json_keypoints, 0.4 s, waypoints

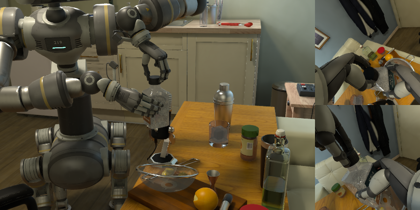R 562 309 897, -34 82 -45, 93 38 -1, 64, tips 13 2 105, 17 81 107, 3 76 105, -10 76 102, -23 79 90. L 557 320 973, 0 0 -100, -60 -80 0, 31, tips 12 -17 104, 20 -60 105, 5 -60 105, -9 -36 47, -18 -35 43. Camera 1559 193 1253, -93 12 -34, 14 99 -3
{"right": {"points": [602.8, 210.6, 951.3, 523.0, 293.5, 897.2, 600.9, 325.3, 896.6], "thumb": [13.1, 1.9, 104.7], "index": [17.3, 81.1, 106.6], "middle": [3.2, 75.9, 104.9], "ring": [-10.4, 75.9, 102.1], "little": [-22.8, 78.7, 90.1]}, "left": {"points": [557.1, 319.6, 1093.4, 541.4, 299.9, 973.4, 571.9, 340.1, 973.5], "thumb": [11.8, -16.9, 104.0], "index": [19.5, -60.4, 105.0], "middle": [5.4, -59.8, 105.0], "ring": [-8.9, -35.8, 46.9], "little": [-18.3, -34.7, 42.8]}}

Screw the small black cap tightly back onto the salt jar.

{"right": {"points": [601.2, 211.4, 951.6, 528.5, 297.1, 897.2, 592.5, 323.3, 896.9], "thumb": [16.9, 54.1, 88.6], "index": [17.1, 59.1, 108.6], "middle": [3.3, 62.9, 103.1], "ring": [-10.5, 75.1, 102.0], "little": [-22.7, 78.5, 90.2]}, "left": {"points": [559.0, 320.5, 1095.6, 541.8, 315.2, 975.6, 575.5, 324.7, 975.5], "thumb": [18.7, -60.9, 82.0], "index": [16.7, -36.2, 96.0], "middle": [4.6, -39.3, 96.1], "ring": [-8.6, -35.6, 47.1], "little": [-18.0, -34.7, 42.8]}}
